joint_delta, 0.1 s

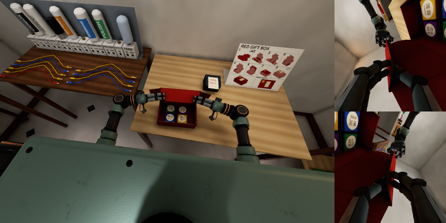R joints 1 16 89 106 -75 -121, 484 -110 210, 26 97 0, -50 13 86, 0, tips 0 -9 146, 12 8 146, -12 9 146. L joints 1 11 91 101 -75 -120, 483 77 211, 26 -97 0, 51 13 -85, 0, tips 0 9 146, 12 -7 146, -12 -8 147. Torso joints 756. Base. Camera 116 7 738, 46 5 -89, 12 -99 0

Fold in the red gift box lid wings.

R495507530499508654505t500497499i500503499m500503499 L496504526498505659505t500503500i500497500m500497500 B500500500
